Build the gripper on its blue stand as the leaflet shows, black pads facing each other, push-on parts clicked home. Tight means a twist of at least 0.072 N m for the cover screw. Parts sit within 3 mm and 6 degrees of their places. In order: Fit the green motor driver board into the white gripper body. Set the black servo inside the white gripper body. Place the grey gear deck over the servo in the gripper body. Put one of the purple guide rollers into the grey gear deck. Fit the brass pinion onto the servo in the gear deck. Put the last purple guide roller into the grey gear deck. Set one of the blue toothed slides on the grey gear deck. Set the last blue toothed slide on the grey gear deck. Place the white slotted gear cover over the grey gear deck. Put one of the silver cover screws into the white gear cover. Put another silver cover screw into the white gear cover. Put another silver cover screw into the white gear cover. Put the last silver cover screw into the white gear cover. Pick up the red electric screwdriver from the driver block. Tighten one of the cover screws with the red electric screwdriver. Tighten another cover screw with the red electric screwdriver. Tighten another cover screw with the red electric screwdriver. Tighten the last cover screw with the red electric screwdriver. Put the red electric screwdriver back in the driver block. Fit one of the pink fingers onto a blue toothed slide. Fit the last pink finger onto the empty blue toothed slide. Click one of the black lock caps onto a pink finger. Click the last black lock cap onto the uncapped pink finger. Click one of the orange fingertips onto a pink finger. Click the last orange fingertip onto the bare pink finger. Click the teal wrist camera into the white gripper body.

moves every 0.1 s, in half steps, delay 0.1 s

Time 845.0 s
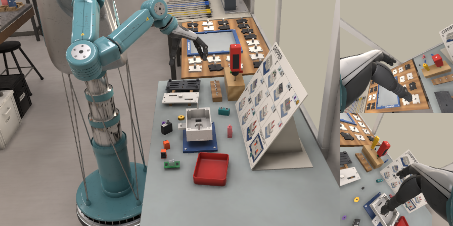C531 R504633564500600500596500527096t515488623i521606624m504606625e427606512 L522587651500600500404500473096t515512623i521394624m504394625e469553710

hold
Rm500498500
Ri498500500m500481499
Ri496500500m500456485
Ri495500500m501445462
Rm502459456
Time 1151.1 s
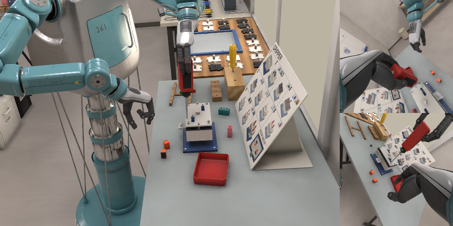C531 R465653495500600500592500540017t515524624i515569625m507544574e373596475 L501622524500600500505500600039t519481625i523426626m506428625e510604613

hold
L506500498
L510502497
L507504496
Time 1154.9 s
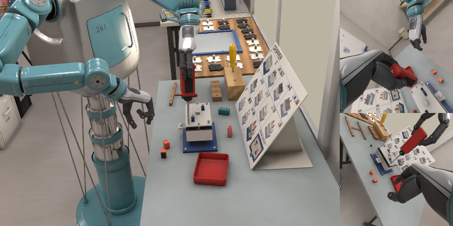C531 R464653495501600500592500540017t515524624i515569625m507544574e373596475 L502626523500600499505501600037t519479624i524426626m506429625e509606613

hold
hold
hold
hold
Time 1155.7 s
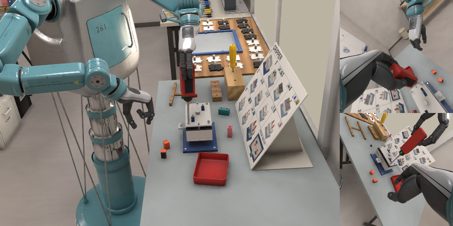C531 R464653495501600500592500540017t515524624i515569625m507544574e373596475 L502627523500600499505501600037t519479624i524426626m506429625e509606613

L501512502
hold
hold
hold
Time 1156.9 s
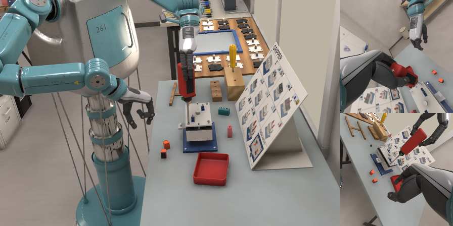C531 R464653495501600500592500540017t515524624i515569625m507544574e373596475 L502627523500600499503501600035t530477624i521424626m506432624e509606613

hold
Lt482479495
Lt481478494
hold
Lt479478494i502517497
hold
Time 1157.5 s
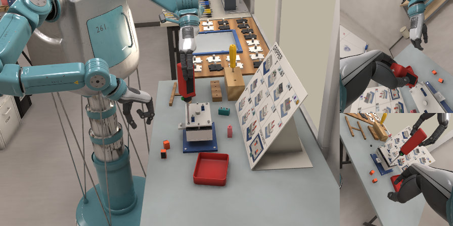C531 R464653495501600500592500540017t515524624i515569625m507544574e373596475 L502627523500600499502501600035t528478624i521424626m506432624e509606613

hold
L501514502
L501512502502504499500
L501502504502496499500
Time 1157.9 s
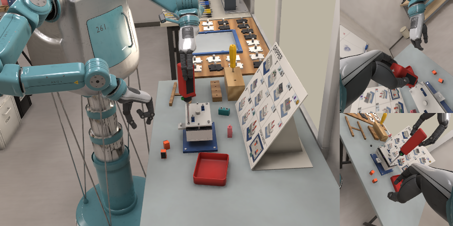C531 R464653495501600500592500540017t515524624i515569625m507544574e373596475 L502627523500600499502501600036t527478624i522424626m506432624e509606613

L501494504502488499500
L501488504500484500500
L501482504500484500500
L501478502498484499500
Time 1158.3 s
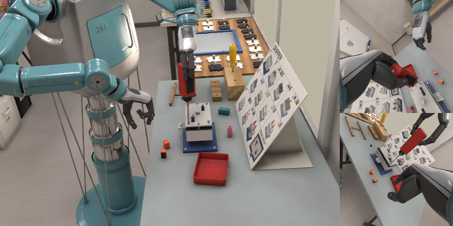C531 R465653495500600500592500540017t515524624i515569625m507544574e373596475 L502626524500600501489499599037t522479624i523424626m506430625e509607613

L500476500498484499500
L499476502498484501500t497477494i499517497m500509497
L499476502498484501500
L499476502498482499500
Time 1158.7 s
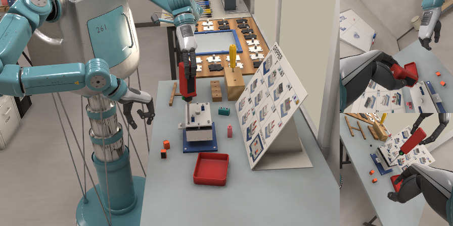C531 R465653495500600500592500540017t515524624i515569625m507544574e373596475 L502626524500600500475500597037t517479625i524426626m507429626e508607612

L497492505502482499500
hold
hold
Lt503477494i498514496m499510496
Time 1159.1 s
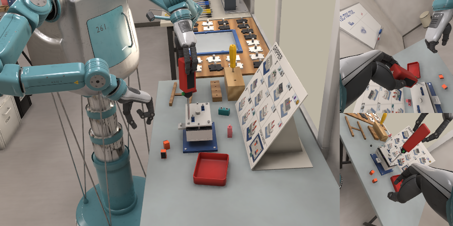C531 R465653495500600500592500540017t515524624i515569625m507544574e373596475 L502623524500600500466501594037t515479625i524427626m507429626e508606611

hold
L500498500
L500498500500498500500
L502488499500502500500t503481496i499512498m500507498
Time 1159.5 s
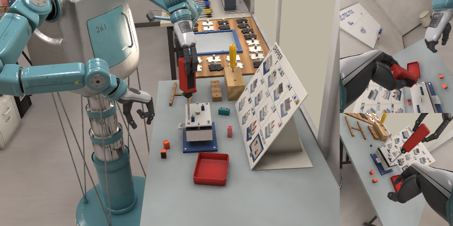C531 R465653495500600500592500540017t515524624i515569625m507544574e373596475 L502623524500600500466500594037t516480625i524427626m506429625e508606611

L506474500500508500500t502484496i499510498m500505498
L521466500500518500500t502486497i499509498m500504498
L539472498500528500500t501488498m500503499
L553480496500534500500t501489498i499508498
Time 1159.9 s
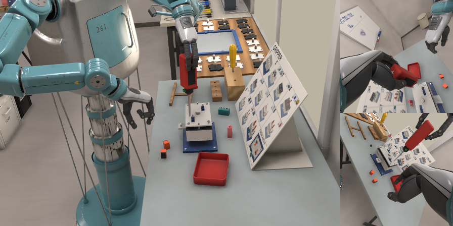C531 R464653495501600500592500540017t515524624i515569625m507544574e373596475 L504619524500600500472500596038t517480625i524426626m506429625e509604611

L560490496500534500500t501490499i499508499m500503500
L551500497500530500500i499507499m500502499
L539512498500526500500t502491498
L523520499500518500500t502491498
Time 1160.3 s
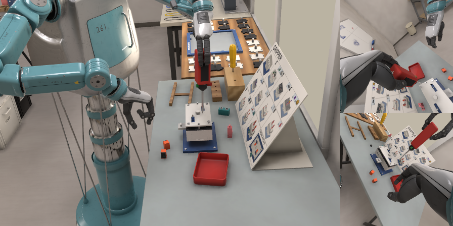C531 R465653495500600500592500540017t515524624i515569625m507544574e373596475 L517617523500600500498500600039t517481625i524426626m507428625e512598612

L510526499500510500500i499507499m499502500
L502520499
L498508501
Li499507499
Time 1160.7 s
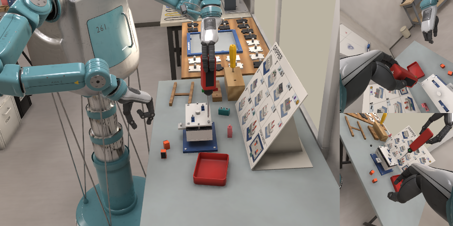C531 R465653495500600500592500540017t515524624i515569625m507544574e373596475 L519622523500600500505500600039t517481624i524426626m506428625e512600612

Lt501492499
hold
L504500499
L509500495
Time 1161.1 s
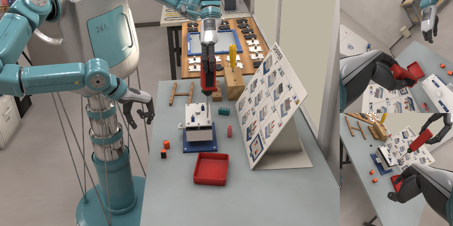C531 R465653495500600500592500540017t515524624i515569625m507544574e373596475 L519622523500600500505500600039t517481625i524426626m506428625e512600612

L509504495
L503510497
L500512500
L500508500
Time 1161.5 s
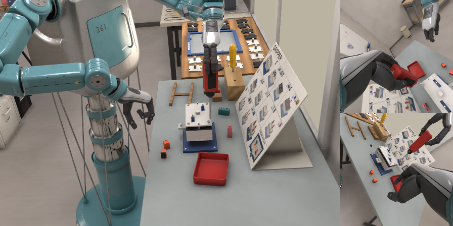C531 R465653495500600500592500540017t515524624i515569625m507544574e373596475 L520624522500600500505500600039t517481625i524426626m506429625e511600612

L501506502
L500504500
L500506500
hold
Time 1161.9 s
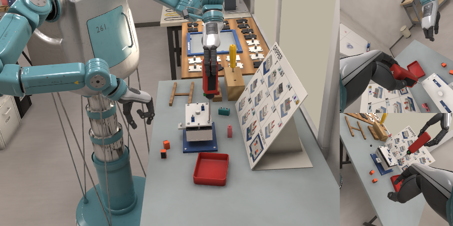C531 R464653495501600500592500540017t515524624i515569625m507544574e373596475 L520625522500600500505500600039t517481625i524426626m506429625e511601612

hold
hold
L500508500t501486497i499509498m500504499
L500512500t501478495i499513497m500507498
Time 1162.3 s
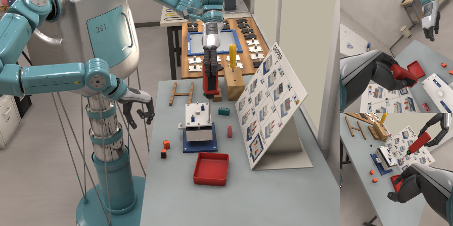C531 R464653495501600500592500540017t515524624i515569625m507544574e373596475 L520625522500600500505500600038t517481624i524426626m506429625e511601612

L499514502t501475494i499514497m500508497
L501516502m500509497
L501516502
L501518502t503476494i498514497
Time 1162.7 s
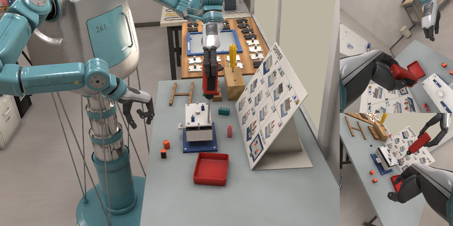C531 R464653495501600500592500540017t515524624i515569625m507544574e373596475 L520626522500600499505501600037t516480624i524427626m506429625e511601612

hold
hold
hold
hold
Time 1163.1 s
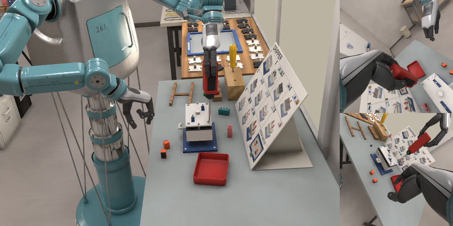C531 R464653495501600500592500540017t515524624i515569625m507544574e373596475 L520626522500600500505500600037t517479624i524427626m506429625e511601612

hold
hold
hold
hold
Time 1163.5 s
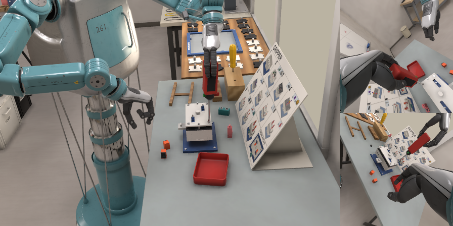C531 R464653495501600500592500540017t515524624i515569625m507544574e373596475 L520626522500600500505500600037t517480624i524427626m506429625e511602612

hold
hold
hold
hold
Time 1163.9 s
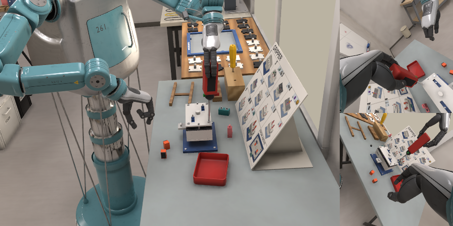C531 R464653495501600500592500540017t515524624i515569625m507544574e373596475 L520626522500600500505500600037t517480624i524427626m506429625e511602612

hold
hold
hold
hold
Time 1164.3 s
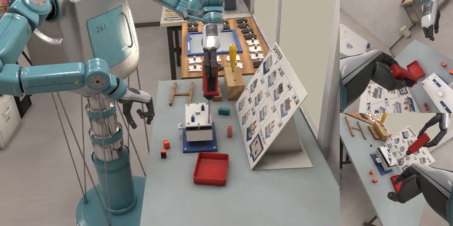C531 R464653495501600500592500540017t515524624i515569625m507544574e373596475 L520626522500600500505500600037t517480624i524427626m506429625e511602612

hold
hold
L500512500
L500512500
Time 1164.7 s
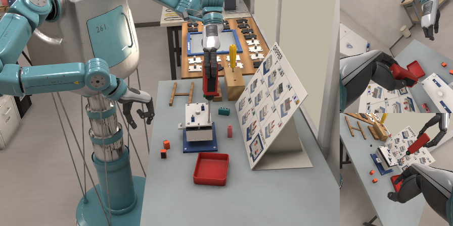C531 R464653495501600500592500540017t515524624i515569625m507544574e373596475 L520627522500600500505500600037t517480624i524427626m506429625e511602612

hold
hold
hold
hold
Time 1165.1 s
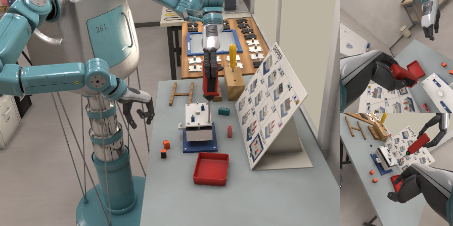C531 R464653495501600500592500540017t515524624i515569625m507544574e373596475 L520627522500600500505500600037t517480624i524427626m506429625e511602612

hold
L501512502
hold
hold
